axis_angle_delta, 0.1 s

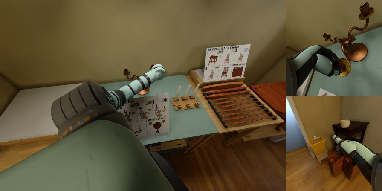R 278 -707 337, 74 6 -67, 8 -100 0, 0, tips 54 81 67, 19 68 88, 4 70 94. L 405 531 202, 1 2 -100, 21 -98 -2, 24, tips 13 -20 105, 20 -56 105, 5 -57 106. Base. Head 54 50. Camera 39 62 787, 37 52 -77, 81 -59 0

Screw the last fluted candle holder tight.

right position: 0.0 -0.1 0.0; thumb: 0.0 0.0 0.0; index: 0.0 0.0 0.0; middle: 0.0 0.0 0.0
left position: 0.1 0.1 0.0; rotation: 0.00 0.00 -1.00 12.0; gripper: 0.9; thumb: 0.1 -0.8 -0.2; index: -0.1 0.3 0.0; middle: 0.0 0.4 -0.1
base: 0.0 0.0 0.0
head: -0.1 0.0
